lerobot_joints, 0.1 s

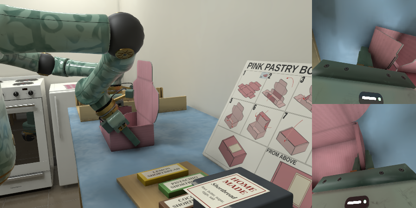R joints 97 16 -121 110 71 -91 148, 488 -81 25, 57 -13 -81, -20 -98 1, 9. L joints 75 34 -80 77 107 -99 61, 545 207 13, -2 -6 -100, -20 -98 6, 0. Torso joints 336. Base. Camera 122 -868 317, 49 85 -20, 86 -50 -4
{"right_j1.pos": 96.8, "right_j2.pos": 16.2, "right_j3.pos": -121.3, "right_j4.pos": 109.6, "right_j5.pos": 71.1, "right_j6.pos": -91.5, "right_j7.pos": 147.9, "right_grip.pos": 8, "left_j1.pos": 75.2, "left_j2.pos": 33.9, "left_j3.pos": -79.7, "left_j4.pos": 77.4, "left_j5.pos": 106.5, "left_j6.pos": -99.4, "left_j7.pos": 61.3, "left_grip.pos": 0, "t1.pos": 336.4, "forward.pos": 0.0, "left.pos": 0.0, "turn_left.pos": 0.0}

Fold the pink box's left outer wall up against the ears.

{"right_j1.pos": 95.7, "right_j2.pos": 15.3, "right_j3.pos": -122.5, "right_j4.pos": 108.8, "right_j5.pos": 69.2, "right_j6.pos": -92.4, "right_j7.pos": 149.3, "right_grip.pos": 4, "left_j1.pos": 73.8, "left_j2.pos": 35.2, "left_j3.pos": -76.7, "left_j4.pos": 76.3, "left_j5.pos": 110.1, "left_j6.pos": -97.0, "left_j7.pos": 56.3, "left_grip.pos": 0, "t1.pos": 335.7, "forward.pos": -0.1, "left.pos": -0.1, "turn_left.pos": 0.0}
